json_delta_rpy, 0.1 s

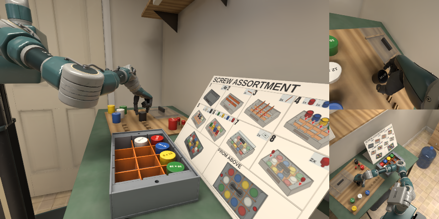R 527 -93 942, -1 -1 -100, 93 37 -2, 34, tips 15 13 124, 15 80 126, 6 43 74, -10 40 66, -21 39 60. Base. Camera 284 -881 1162, 42 88 -25, 91 -42 3

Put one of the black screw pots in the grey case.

{"arm": {"position": {"x": 0.2, "y": -0.5, "z": -0.1}, "grip": 0.36}}
